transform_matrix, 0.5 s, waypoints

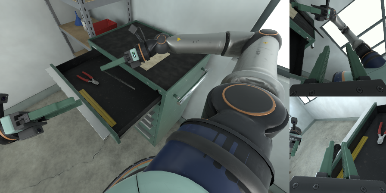R 461 -220 233, 57 75 -33, 52 -64 -56, 17. L 361 -57 265, -35 -93 10, -44 26 86, 39. Camera 92 -54 535, 43 -44 -79, -72 -69 0
right matrix: 0.639 0.517 0.569 0.461 -0.148 -0.643 0.751 -0.220 0.755 -0.564 -0.335 0.233; gripper: 0.017
left matrix: 0.824 -0.442 -0.354 0.361 -0.260 0.260 -0.930 -0.057 0.503 0.858 0.099 0.265; gripper: 0.039

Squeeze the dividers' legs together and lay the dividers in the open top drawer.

right matrix: 0.649 0.462 0.604 0.517 0.078 -0.830 0.552 -0.223 0.756 -0.311 -0.575 0.145; gripper: 0.000
left matrix: 0.759 -0.614 -0.218 0.324 -0.246 0.039 -0.968 0.027 0.603 0.789 -0.121 0.258
